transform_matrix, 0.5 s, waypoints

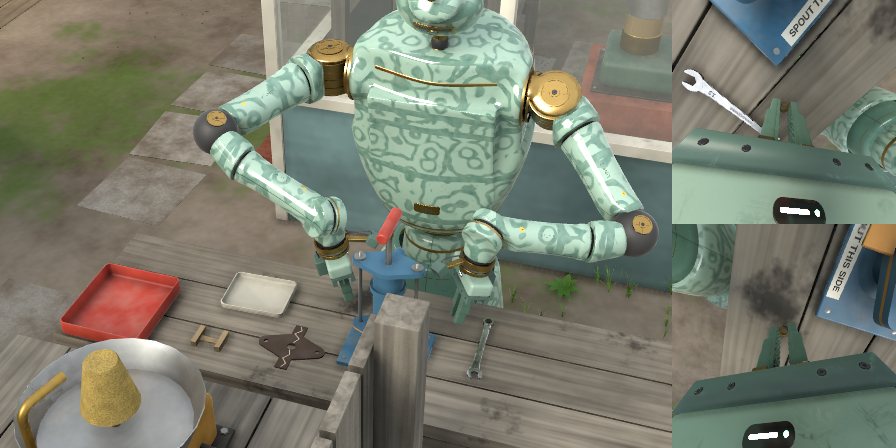R 432 -96 42, -11 18 -98, 86 50 0, 12. L 424 138 41, 10 -18 -98, -86 -51 1, 12. Base. Camera 1803 386 1316, -75 -28 -60, -33 94 -2
right matrix: -0.491 0.864 -0.111 0.432 0.844 0.503 0.183 -0.096 0.214 -0.004 -0.977 0.042; gripper: 0.012
left matrix: 0.503 -0.859 0.096 0.424 -0.840 -0.512 -0.180 0.138 0.204 0.010 -0.979 0.041; gripper: 0.012
base: 0.000 0.000 0.000

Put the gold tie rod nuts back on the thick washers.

right matrix: -0.492 0.863 -0.114 0.435 0.844 0.505 0.182 -0.095 0.215 -0.006 -0.977 0.248; gripper: 0.000
left matrix: 0.503 -0.859 0.094 0.430 -0.840 -0.512 -0.178 0.137 0.201 0.011 -0.980 0.249; gripper: 0.000
